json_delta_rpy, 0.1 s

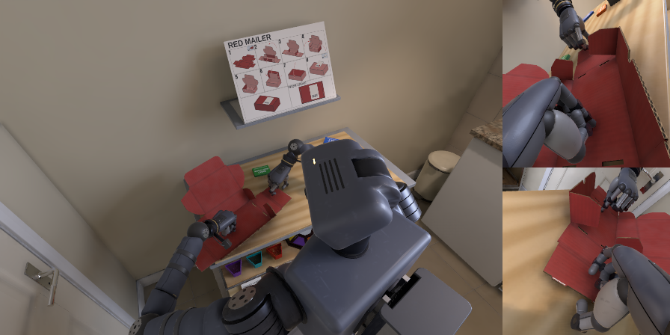R 524 -223 20, -1 11 -99, -10 99 11, 26, tips 17 19 107, 16 75 108, 6 43 75, -10 40 66, -22 39 60. L 486 49 26, 10 -25 -96, -33 90 -27, 0, tips 21 -43 81, 18 -42 122, 6 -44 74, -10 -40 66, -22 -39 59. Base. Camera -89 298 940, 62 -39 -69, -59 -81 -7

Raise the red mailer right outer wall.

{"right": {"position": {"x": -0.1, "y": 2.6, "z": -3.3}, "grip": 0.26}, "left": {"index": {"index_x": -0.3, "index_y": -1.6, "index_z": -0.3}}}
